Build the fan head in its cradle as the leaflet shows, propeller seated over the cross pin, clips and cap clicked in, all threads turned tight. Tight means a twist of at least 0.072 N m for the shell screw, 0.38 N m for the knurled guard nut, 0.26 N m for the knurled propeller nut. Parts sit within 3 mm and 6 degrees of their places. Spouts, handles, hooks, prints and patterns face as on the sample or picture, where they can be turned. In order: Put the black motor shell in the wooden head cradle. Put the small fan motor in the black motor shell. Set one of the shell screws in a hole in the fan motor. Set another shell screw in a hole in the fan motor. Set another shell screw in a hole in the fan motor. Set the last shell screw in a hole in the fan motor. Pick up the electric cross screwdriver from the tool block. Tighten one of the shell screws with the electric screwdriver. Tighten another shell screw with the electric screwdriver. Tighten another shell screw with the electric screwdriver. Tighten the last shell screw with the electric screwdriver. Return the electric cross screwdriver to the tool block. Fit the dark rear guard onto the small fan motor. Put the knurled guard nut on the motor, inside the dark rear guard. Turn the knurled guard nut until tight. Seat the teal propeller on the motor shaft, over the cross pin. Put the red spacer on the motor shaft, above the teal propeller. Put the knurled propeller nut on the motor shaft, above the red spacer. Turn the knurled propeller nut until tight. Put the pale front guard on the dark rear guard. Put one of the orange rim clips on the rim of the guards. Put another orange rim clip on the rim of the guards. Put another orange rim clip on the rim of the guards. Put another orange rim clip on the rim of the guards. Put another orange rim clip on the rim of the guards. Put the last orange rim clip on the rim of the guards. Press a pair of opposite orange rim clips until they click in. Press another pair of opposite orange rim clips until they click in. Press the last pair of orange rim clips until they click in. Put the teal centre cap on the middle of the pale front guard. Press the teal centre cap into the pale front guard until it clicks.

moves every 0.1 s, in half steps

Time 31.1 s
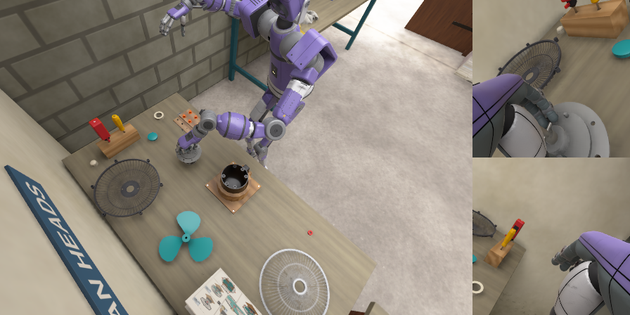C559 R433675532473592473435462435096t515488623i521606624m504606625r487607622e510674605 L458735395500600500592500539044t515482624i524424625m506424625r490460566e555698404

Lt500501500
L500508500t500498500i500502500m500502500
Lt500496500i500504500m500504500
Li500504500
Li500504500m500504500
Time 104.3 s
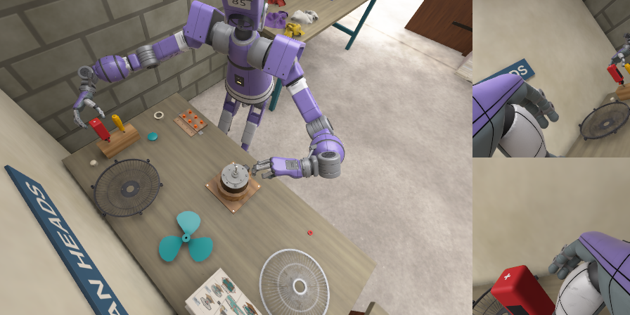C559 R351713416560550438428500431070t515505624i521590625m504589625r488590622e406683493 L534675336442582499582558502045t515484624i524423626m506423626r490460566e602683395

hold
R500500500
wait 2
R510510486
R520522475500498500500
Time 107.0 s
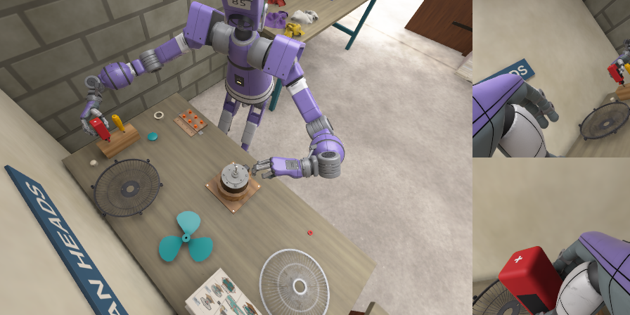C559 R358720408560550438429499430040t515517625i521572626m504573625r488573622e409688492 L534675336442582499582558502045t515484624i524423626m506423626r490460566e602684395

Rt501513498i500494499m500498500r500498499
Rt502526494i500488497m500495498r500496499
R500498500t503533490i500483495m500492497
R500482500t502531491r500495499
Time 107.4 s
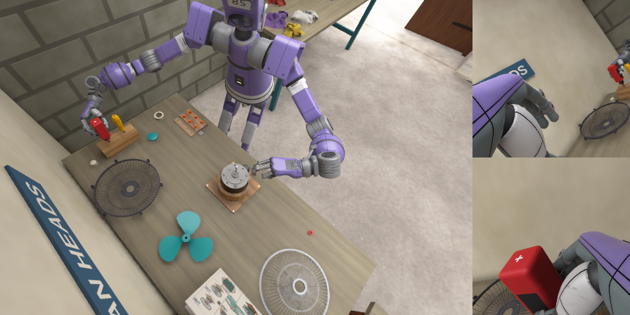C559 R358720408560550438429499430037t515520624i521571625m504572625r488572622e409688493 L534675336442582499582558502045t515484624i524423626m506423626r490460566e602684395

R500462500t502532490i499481494m500490497
R500446500t503532490
R500442502i499481495
R500440502
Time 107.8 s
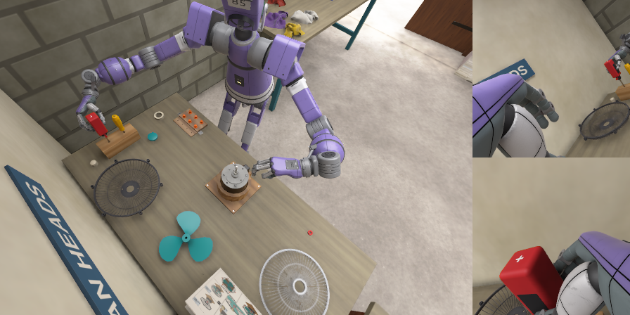C559 R358710408560550438429499430036t515520624i520571625m503571625r487572622e407686496 L534675336442582499582558502045t515484624i524423626m506423626r490460566e602684395

R500442500
R500452500
R500462500
R500478502
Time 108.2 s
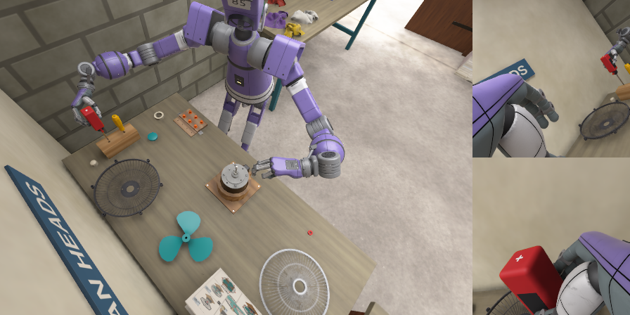C559 R358701408560550438429499430036t515520624i520571626m503571625r487572622e406683499 L534675336442582499582558502045t515484624i524423626m506423626r490460566e602684395

hold
R500498500500500498500
hold
hold
hold
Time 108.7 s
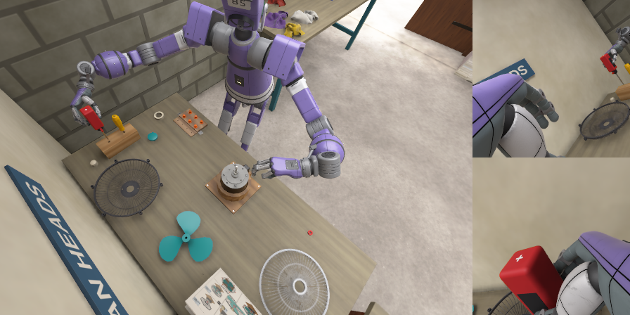C559 R358701408561550438429500430036t515520624i520571626m503571625r487572622e406683499 L534675336442582499582558502045t515484624i524423626m506423626r490460566e602684395

B500501500
B500504498
B501508496
B501513495
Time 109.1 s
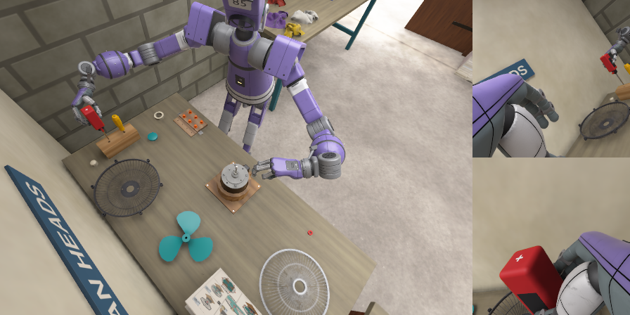C559 R359701408560550438428500430036t515520624i520571626m503571625r487572622e407683498 L535674335443582499582557501045t515484624i524423626m506423626r490460566e603684394

Rt502532490 B502516494
B502520492
B502522491
B502526489
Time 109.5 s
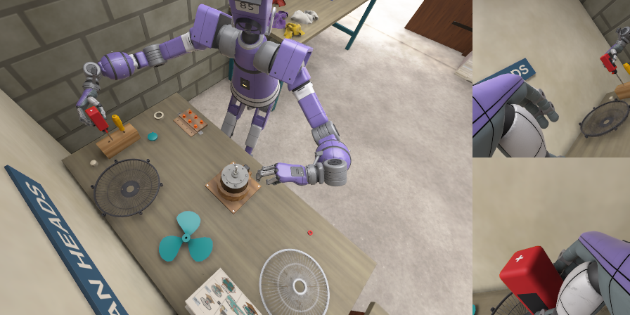C559 R364701407559550437427500432036t515520624i520571626m503571625r487572622e414683496 L538675331443582501582557500045t515484624i524423626m506423626r490460566e607684388

B502528488
B503531487
B503534486
B504536486
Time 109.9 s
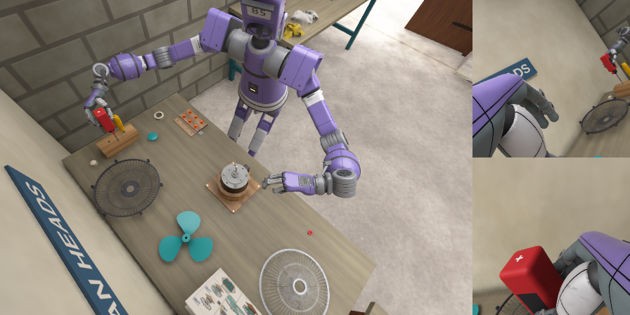C559 R372701406557550434424500434036t515520624i520571626m503571625r487572622e425683493 L543675324443582503582557497045t515484624i524423626m506423626r490460566e614683378

B504537485
B504539484
B503539483
B504541483
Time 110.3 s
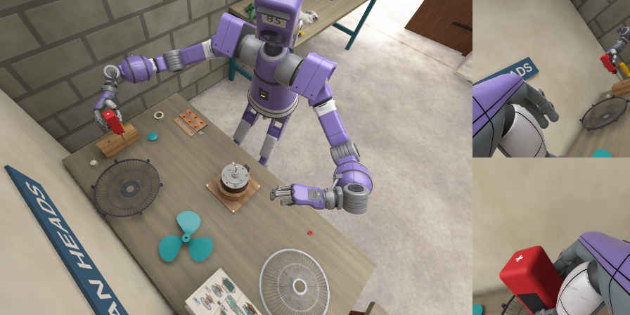C559 R381701404554550432422500438036t515520624i520571626m503571625r487572622e438683489 L549675314443582505582557493045t515484624i524423626m506423626r490460566e622683365

Rt501532490 B504542483
B504542483
B504541483
B504540483
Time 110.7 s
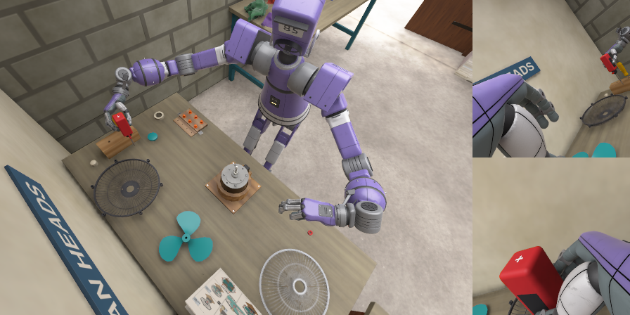C559 R392700401550550429419500442036t514520624i520571625m503572625r487572622e453683483 L555675303443582508581558489045t515484624i524423626m506423626r490460566e630683351

B504540483
B504539484
B503538485
B503536485
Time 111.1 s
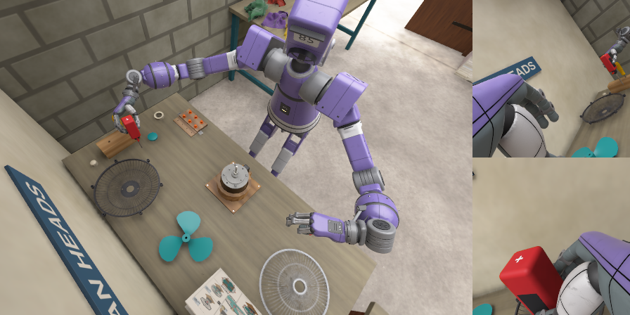C559 R403701398547550427416500446036t514520624i520571625m503572625r487572622e466683477 L560675291444582511580557485045t515484624i524423626m506423626r490460566e637683337

B503534486
B503532487
B503530488
B503526489
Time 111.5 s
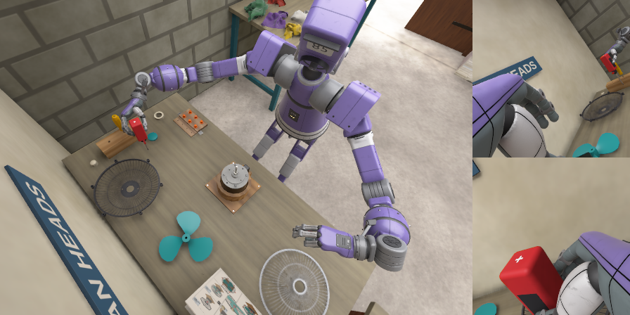C559 R410700395544550425414500449036t514520624i520571625m503572625r487572622e477683472 L564675283444582513580558482045t515484624i524423626m506423626r490460566e643684325

B502523490
B502521491
B501517493
B501513495
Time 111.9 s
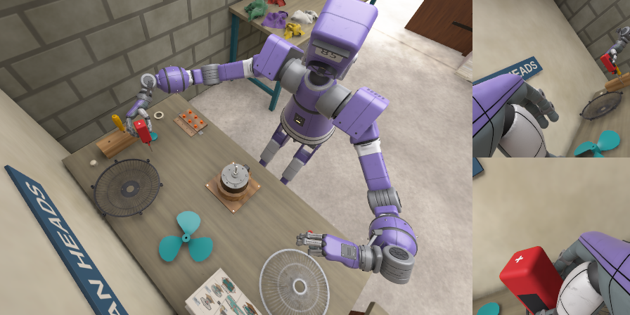C559 R415700393542550424413500451036t514520624i520571625m503572625r487572622e484683468 L566675278444582514579558480045t515484624i524423626m506423626r490460566e646684317

B501510496
B501507497
hold
hold
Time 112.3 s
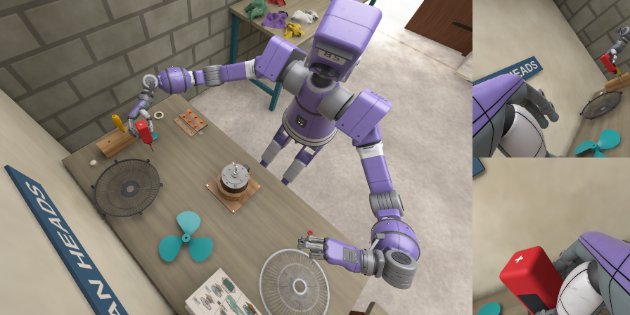C559 R416700393542550424412500452036t514520624i520571625m503572625r487572622e486683467 L566675276444582515579558480045t515484624i524423626m506423626r490460566e647684314

hold
R533492493500492500500 L485518524503500491500
R568484484500482500500 L471538547504498483500
R598480477500474500500 L459556567507498477500
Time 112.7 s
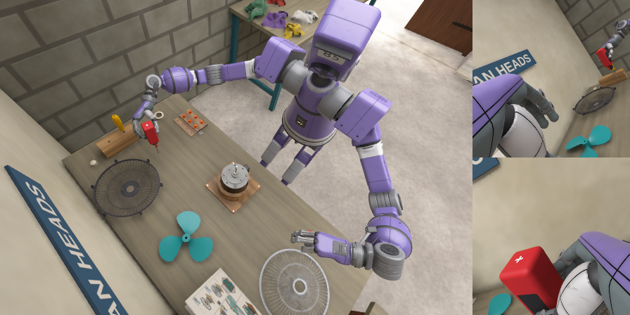C559 R425699391547550428416500445036t514520624i520571625m503572625r487572622e488684471 L562680282451585516583552481045t515484624i524423626m506423626r490460566e648685315

R604478478498470500500 L454560572506498475500
R614480475500466500500 L449568576508498473500
R613480473500466500500 L451570576506498473500
R613480473500466498500 L453570576506498473500
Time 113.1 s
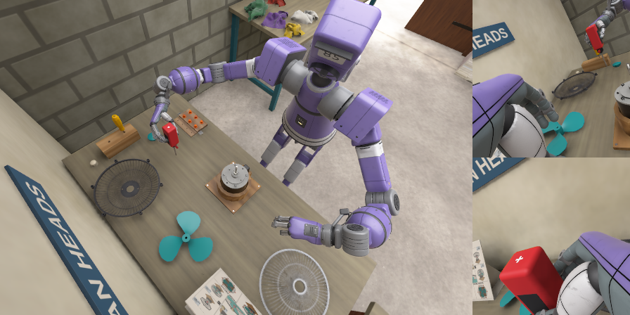C559 R448695386562550440431500428036t514520624i520571625m503572625r487572622e492686477 L553694298468593519592535485045t515484624i524423626m506423626r490460566e647688317

R613480473498464498500e508502513 L451568576506500473500
R611480473498464500500 L450566574506500475500
R613480473500466500500 L449568576506498473500
R611480473500468498500 L452566574504498473500
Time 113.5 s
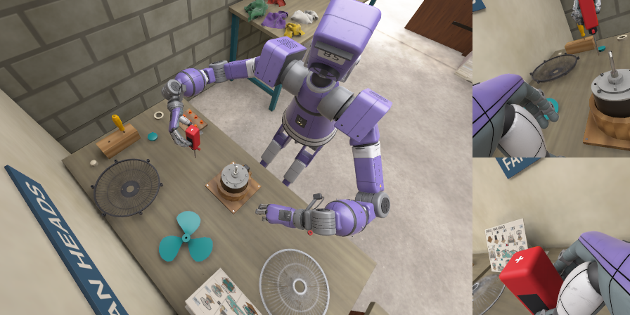C559 R472691381575550456450500414036t514520624i520571625m503572625r487572622e493686479 L543708313486596523598517487045t515484624i524423626m506423626r490460566e640692317

R615478473500466498500 L451568576504498473500
R611476471498466500500 L451566576504498473500
R611476471498466500500 L452566574504498473500
R609480472500466498500 L460558560503498477500
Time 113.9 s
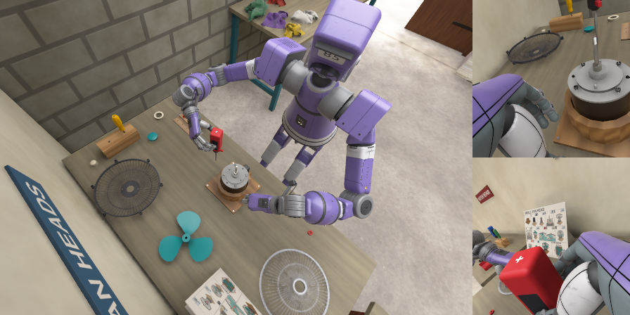C559 R492688377582550472468499405036t514520624i520571625m503572625r487572622e493688475 L535720327502597526599501488045t515484624i524423626m506423626r490460566e627697319

R611482471500468498500 L469550549501498482500
R595492476500472500500 L484526527
R574502483500478500500 L493510509
R543504490500486500500 L500500500500500500500
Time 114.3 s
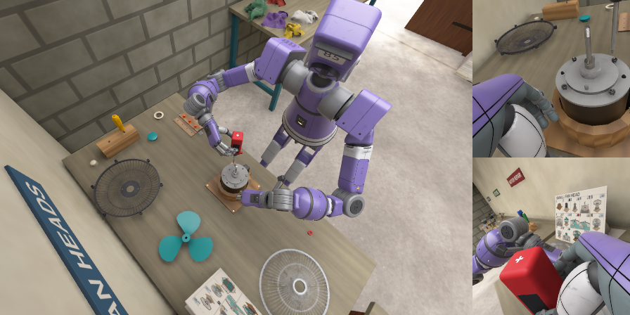C559 R513686372586549491490500401036t514520624i520571625m503572625r487572622e492692468 L531727333510596526599493489045t515484624i524423626m506423626r490460566e621700321

L500500500
hold
R498498500
hold
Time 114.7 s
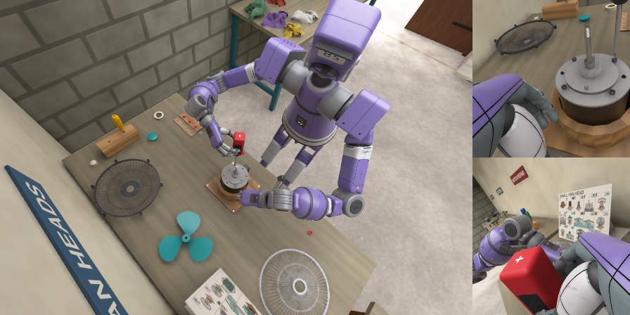C559 R514686372587549492491500400036t514520624i520571625m503572625r487572622e492692467 L531727333510596526599492489045t515484624i524423626m506423626r490460566e621700321

R502504498
R502510498
hold
R500502500
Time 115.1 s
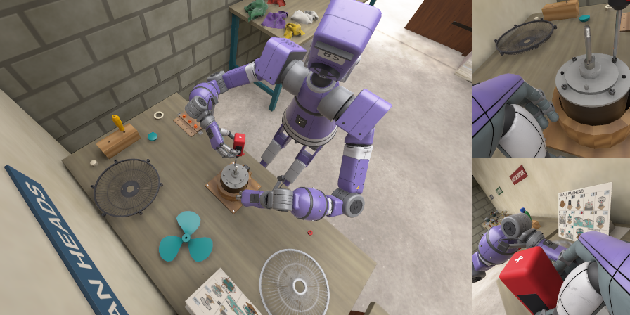C559 R514688372587549492491500400036t514520624i520571626m503572625r487572622e492693467 L531727333510596526599492489045t515484624i524423626m506423626r490460566e621700321

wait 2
R500508500
R500516500
R500516500500502500500
hold
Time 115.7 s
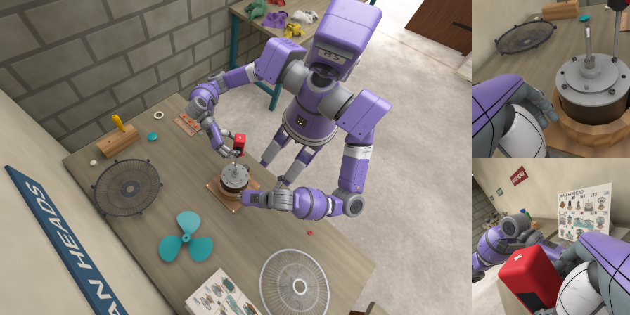C559 R514689372587549491490499400036t517520624i521571626m504571625r488571621e493693467 L531727333510596526599492489045t515484624i524423626m506423626r490460566e621700321

hold
hold
R500512502
hold
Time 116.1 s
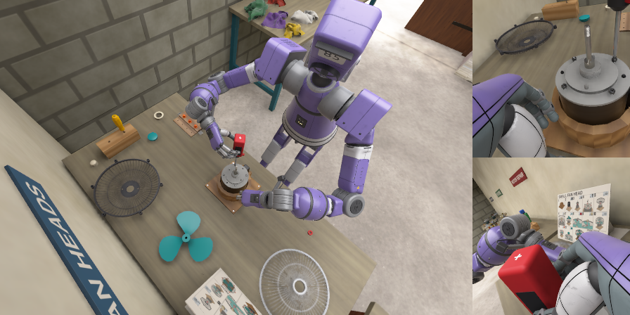C559 R514689372587549490490498401036t517520624i521571626m504571625r488571621e493693467 L531727333510596527599492489045t515484624i524423626m506423626r490460566e621700321

hold
R500512500
hold
Rt498532490m501491498
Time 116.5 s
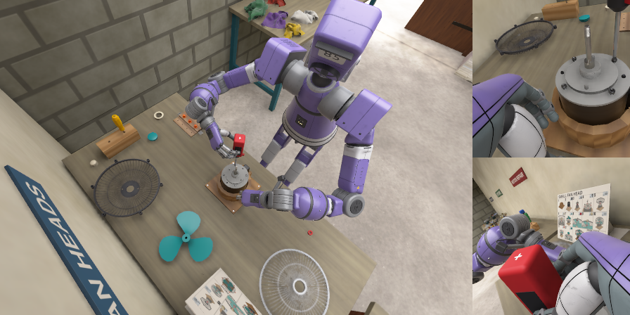C559 R514689372587549490490498401036t517520624i521571626m504571625r488571621e493694467 L531727333510596526599492489045t515484624i524423626m506423626r490460566e621700321

hold
hold
hold
hold
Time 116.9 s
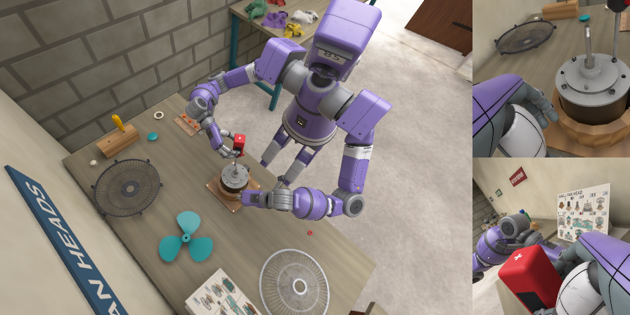C559 R514689372587549490490498401036t517520624i521571626m505571625r488571621e493694467 L531727333510596526599492489045t515484624i524423626m506423626r490460566e621700321

hold
hold
hold
R502510502t497532490
